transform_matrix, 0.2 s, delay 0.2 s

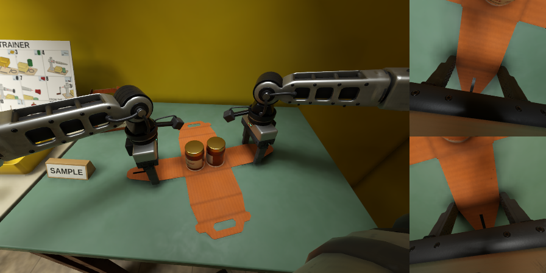R 383 -315 817, 0 0 -100, 98 -19 0, 76. L 439 -21 817, 0 0 -100, -98 19 0, 76. Base. Head -24 42. Camera 116 -34 1196, 68 -30 -67, -41 -91 0
right matrix: 0.190 0.982 0.005 0.383 0.982 -0.190 -0.001 -0.315 0.000 0.005 -1.000 0.817; gripper: 0.076
left matrix: -0.185 -0.983 0.004 0.439 -0.983 0.185 0.000 -0.021 0.000 -0.004 -1.000 0.817; gripper: 0.076
base: 0.000 0.000 0.000
head: -0.421 0.731

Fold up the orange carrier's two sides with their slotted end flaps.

right matrix: 0.189 0.982 0.000 0.375 0.982 -0.189 0.012 -0.315 0.012 -0.002 -1.000 0.823; gripper: 0.072
left matrix: -0.193 -0.981 0.000 0.430 -0.981 0.193 -0.009 -0.024 0.008 -0.002 -1.000 0.825; gripper: 0.072
